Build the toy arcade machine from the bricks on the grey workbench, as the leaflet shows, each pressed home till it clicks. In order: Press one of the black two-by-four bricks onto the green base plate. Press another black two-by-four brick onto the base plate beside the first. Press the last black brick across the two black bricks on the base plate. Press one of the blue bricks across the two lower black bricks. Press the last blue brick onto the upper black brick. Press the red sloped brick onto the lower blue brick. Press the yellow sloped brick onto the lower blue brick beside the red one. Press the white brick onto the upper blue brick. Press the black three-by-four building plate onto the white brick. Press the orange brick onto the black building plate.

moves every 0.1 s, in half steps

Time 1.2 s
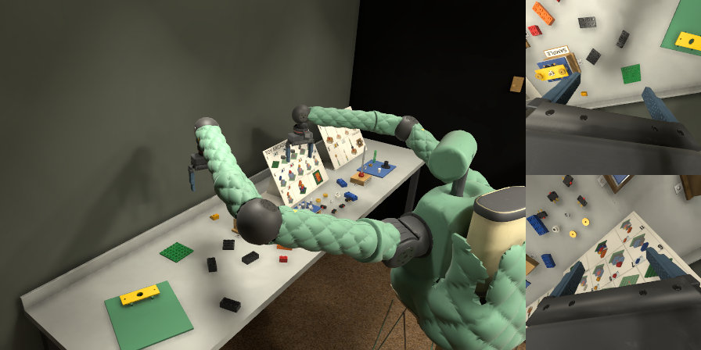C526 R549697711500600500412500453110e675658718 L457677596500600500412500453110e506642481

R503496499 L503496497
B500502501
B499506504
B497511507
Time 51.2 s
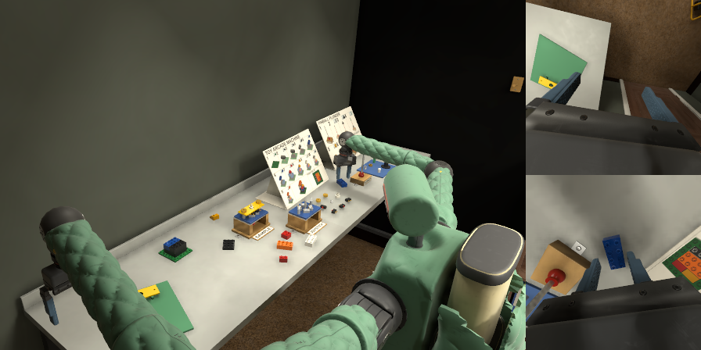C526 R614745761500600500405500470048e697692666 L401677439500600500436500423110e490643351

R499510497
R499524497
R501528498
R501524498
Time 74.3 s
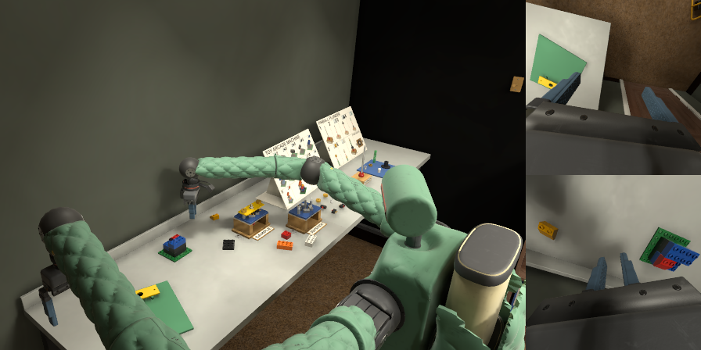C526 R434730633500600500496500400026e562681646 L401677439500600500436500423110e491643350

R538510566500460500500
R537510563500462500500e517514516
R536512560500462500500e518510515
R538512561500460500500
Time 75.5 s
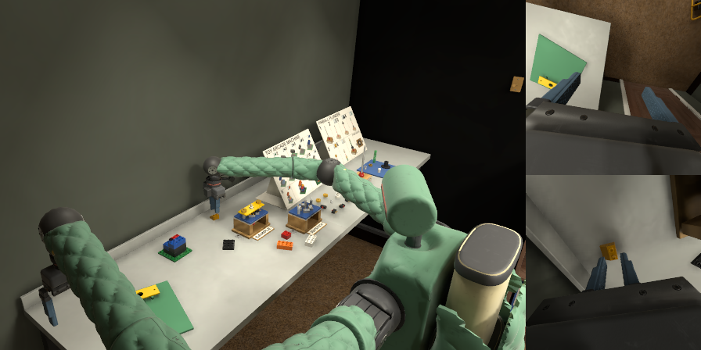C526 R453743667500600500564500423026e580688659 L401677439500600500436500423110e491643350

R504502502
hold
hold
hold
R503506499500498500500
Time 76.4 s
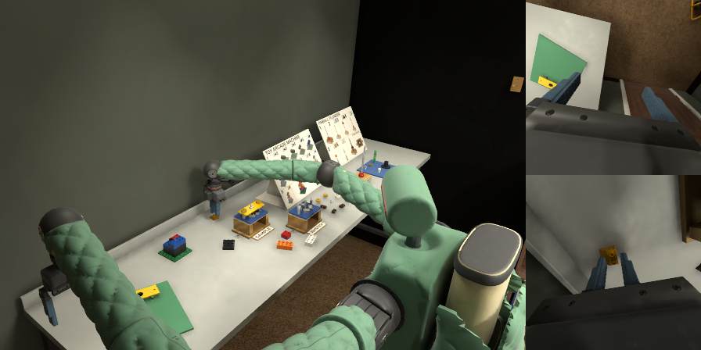C526 R453748667500600500565500424026e580691659 L401677439500600500436500423110e491643350

R504502500500500500474
R504498500
R503500499
hold
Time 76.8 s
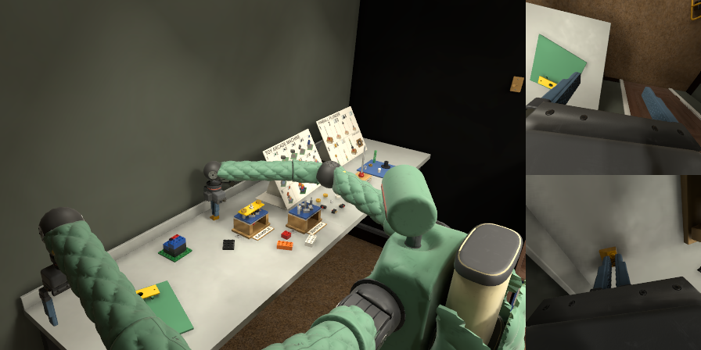C526 R453749667500600500565500424009e580691659 L401677439500600500436500423110e491643350

hold
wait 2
R501476498
R499450493
R484432467499496502500e467474481
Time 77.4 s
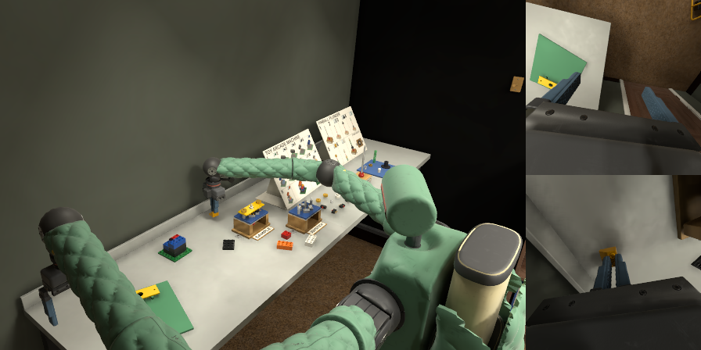C526 R453744666500600500565500424009e580689659 L401678439500600500436500423110e491643350

R471438438500494500500e452474470
R459446420500492500500e439476461
R456456414500492500500e436486458
R455466411500492500500e433490454
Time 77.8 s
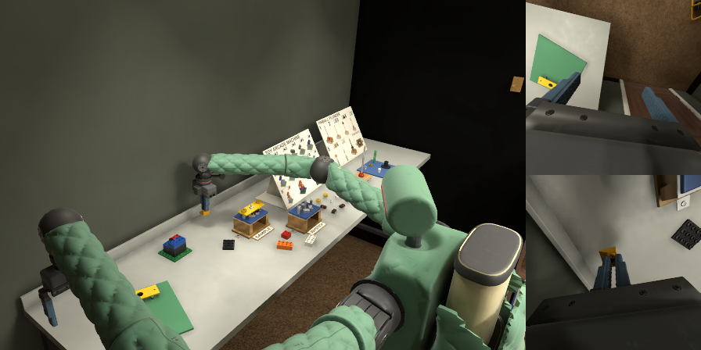C526 R444733651500600500569500428009e572683653 L401678438500600500436500423110e491643350

R455470411500490500500e436492451
R454470409499490502500e429494448
R454474409499492502500e428496445
R453480406500490500500e429496439
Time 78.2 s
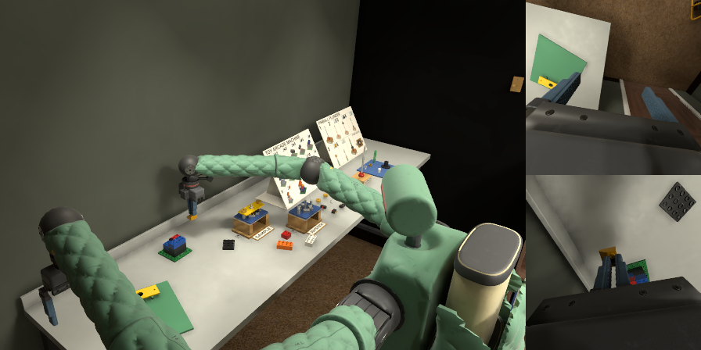C526 R433727629500600500574500433009e561680645 L401677439500600500436500423110e491643350

R451486405500490500500e429500435
R453490406500490500500e430504433
R453492406499490502500e429502430
R457496415499492502500
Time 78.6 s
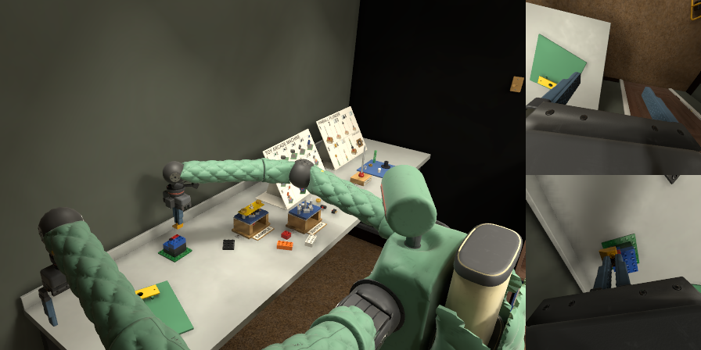C526 R422726610500600500579500439009e549679633 L401678439500600500436500423110e491643351

R462500428500494500500
R475508449500494500500
R485516465
R494514484
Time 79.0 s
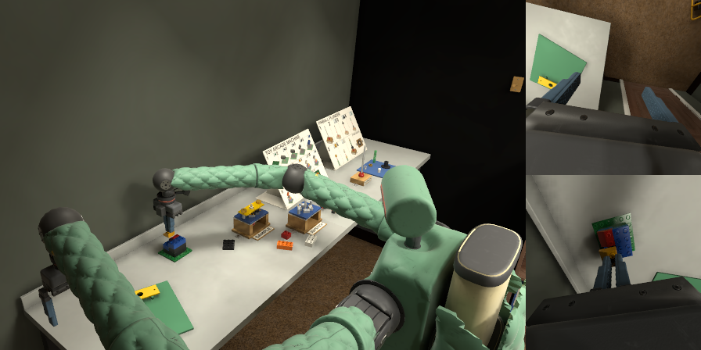C526 R416728599501600500581500441009e541680626 L401677439500600500436500423110e491643351

R499506493
R503500499
hold
hold
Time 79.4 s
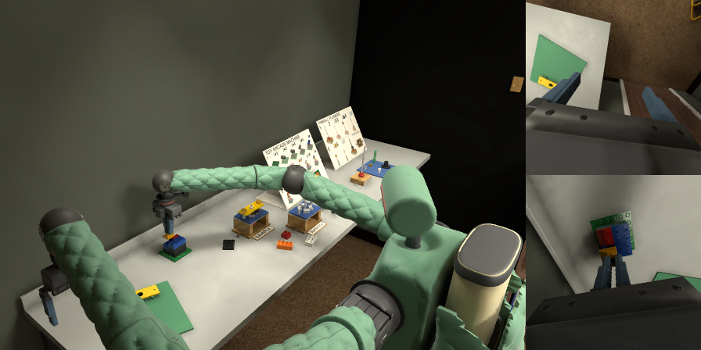C526 R416729599500600500581500441009e541681625 L401677439500600500436500423110e491643351

R503496499
R503498499
R500508500
R499518502500498500500
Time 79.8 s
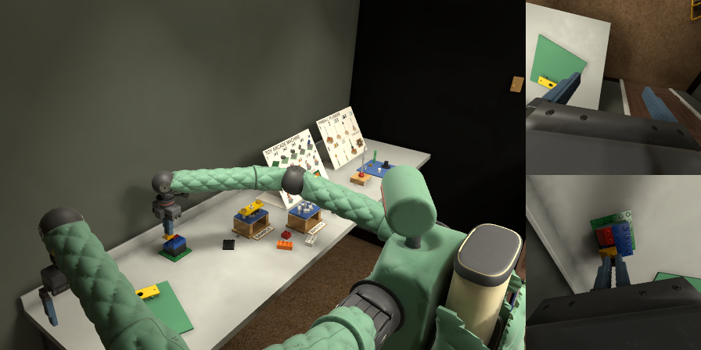C526 R416731599501600500581500441009e540682625 L401677439500600500436500423110e491643351

R502522501
R504520500
R506516501
R506512501
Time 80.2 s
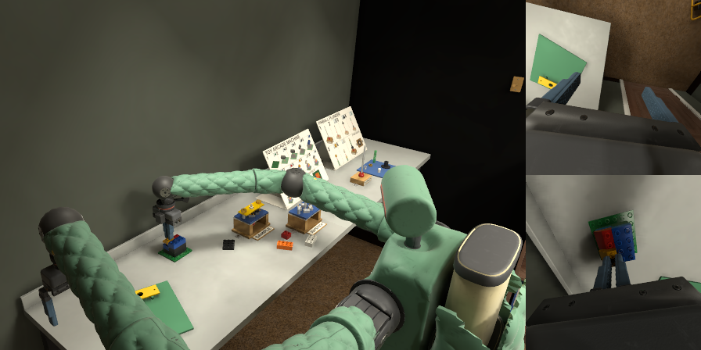C526 R416735599501600500581499442009e540685625 L401677439500600500436500423110e491643351

R504506500e487508485
R503504499e486504483
R503502499
R503504499
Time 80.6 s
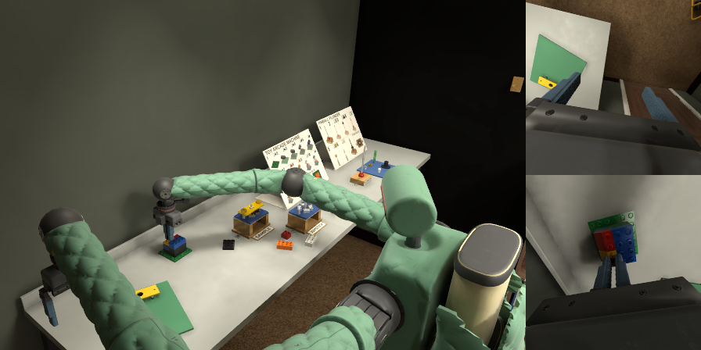C526 R416737599501600500581500442009e540684625 L401678439500600500436500423110e491643350

hold
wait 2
R504500500
R504498500500500500510
R503496499500500500506
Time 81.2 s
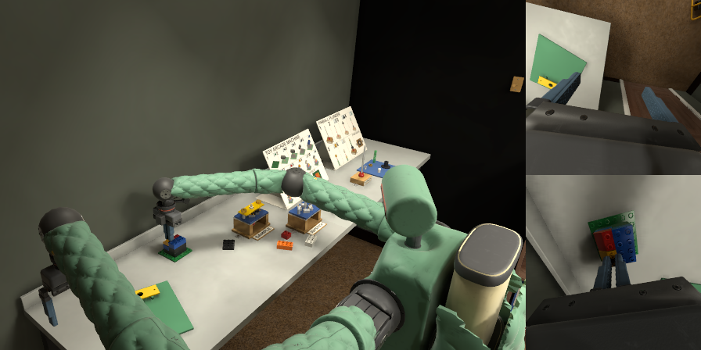C526 R416737599501600500581500442010e540684625 L401678439500600500436500423110e491642351

hold
R504496500
hold
R504490502
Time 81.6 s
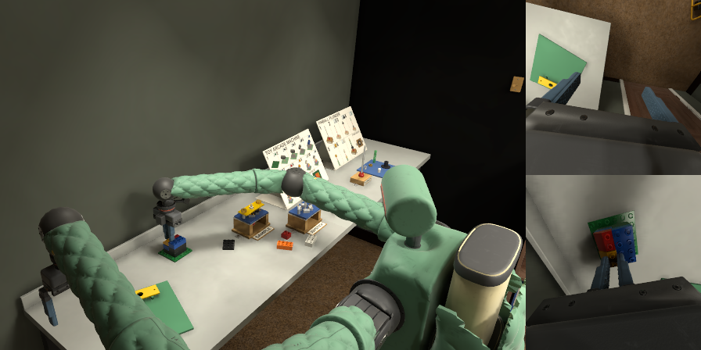C526 R416737599501600500581500442015e541684625 L401677439500600500436500423110e491642351

R502484501
R500486500
R499494502500500500485
hold
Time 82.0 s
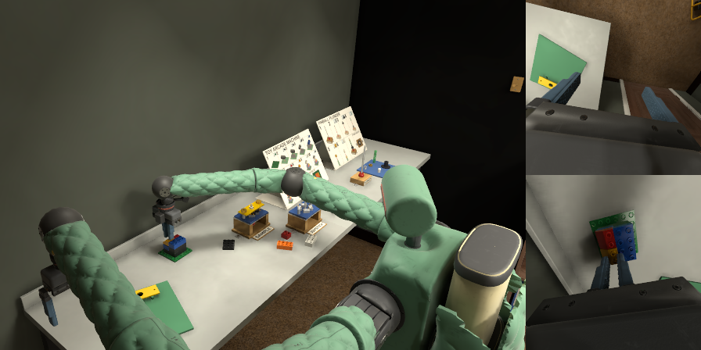C526 R415735599501600500581500442009e540684625 L401677439500600500436500423110e491642351

R502500501
R504502500
R504504500
R504508502
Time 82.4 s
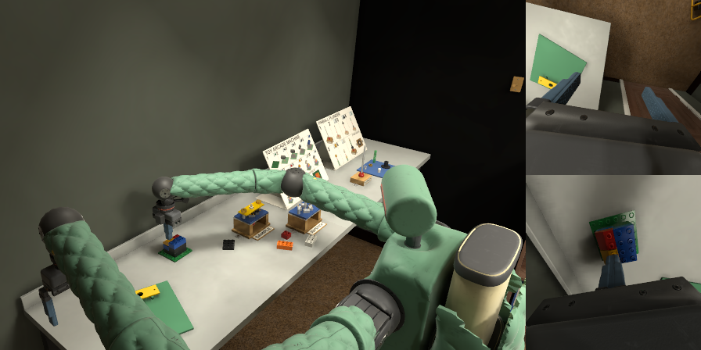C526 R416736599501600500581500442000e540684625 L401677439500600500436500423110e491642351

R502514501
R502522501
R502526501
R502524501
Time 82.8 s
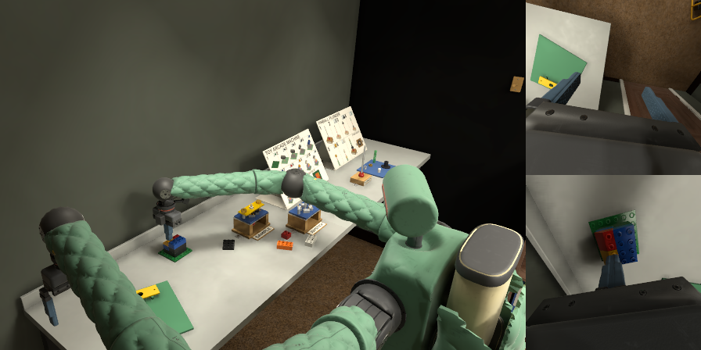C526 R416737599500600500581500442000e540685625 L401677438500600500436500423110e491642351

R502524501500500500500
hold
hold
R504500502
R512476503500500500540
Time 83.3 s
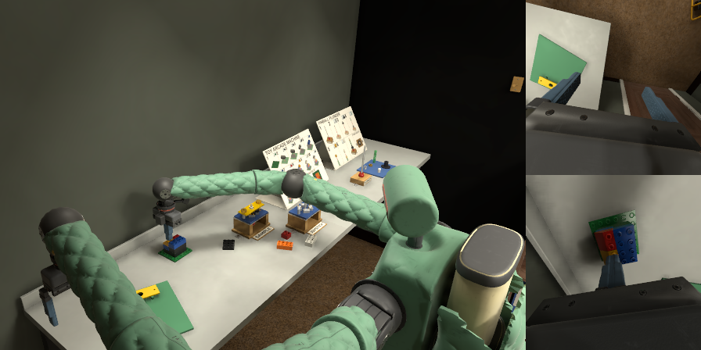C526 R416737599501600500581500442000e540686625 L401678439500600500436500423110e490642351

R545458507500498500540e523480526
R583446511502498501540e549474555
R607456516501496503540e567478570
R613468516499496502500
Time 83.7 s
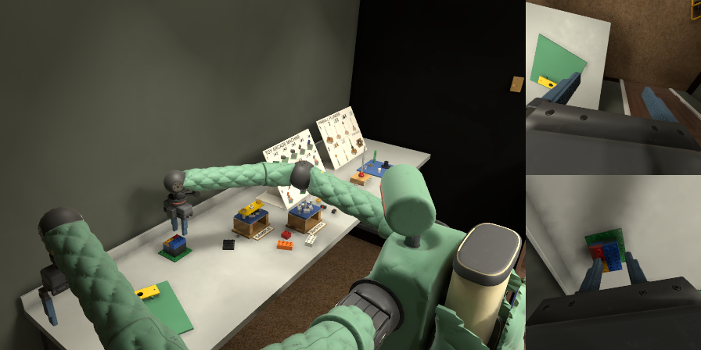C526 R426730601500600501582500443040e552680637 L401677439500600500436500423110e491642350

R609480517498496499500
R608480518499494497500
R608480518499494497500e572498555
R609478517498496499500e575496552
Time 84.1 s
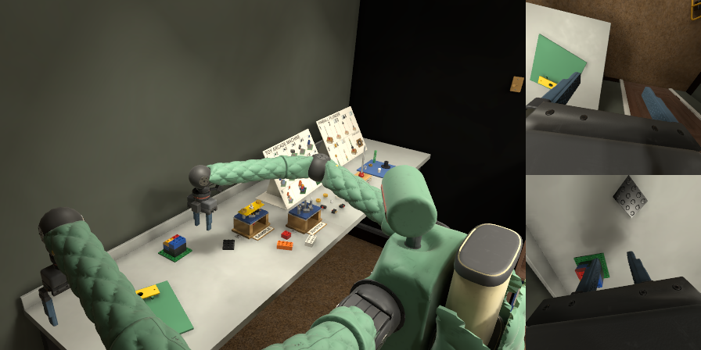C526 R451725605500600501584500446048e569679651 L401677439500600500436500423110e491643351

R613476516498496499500e579494549
R612478516498494499500
R609478517
R608482518501496498500
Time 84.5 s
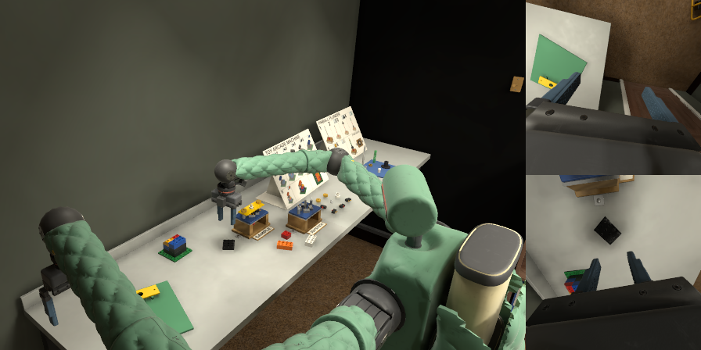C526 R471722608499600500586501449048e589677662 L401677439500600500436500423110e491643351

R608482518501496498500e579500534
R609482517499494497500e583498531
R613488516498494499500e588502529
R611502517e589514527
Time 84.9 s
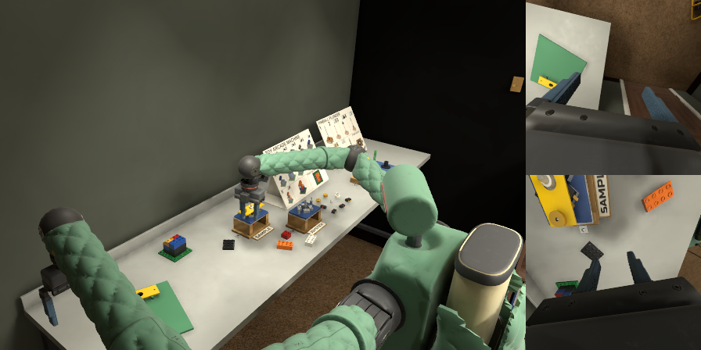C526 R496719612500600500588500452048e609677670 L401677439500600500436500423110e490643351

R608518518500496500500e590522525
R603532516e585528521
R603540516499496497500e587530517
R604542517499496497500e593526514
